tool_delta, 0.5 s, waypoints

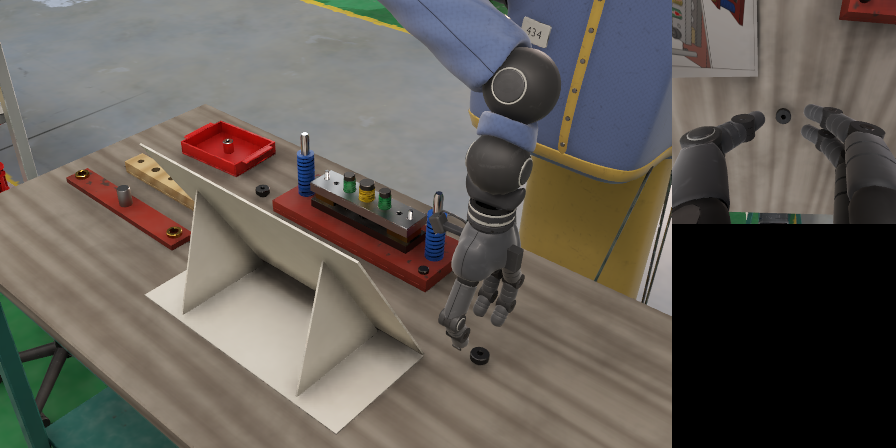R 190 733 793, -1 100 2, 67 -1 74, 50, tips 0 -37 177, 15 35 178, -15 35 178. Camera 1651, -1 58 82, 100 1 0

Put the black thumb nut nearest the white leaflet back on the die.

R489497519501499500499t500500500i500500500m500500500
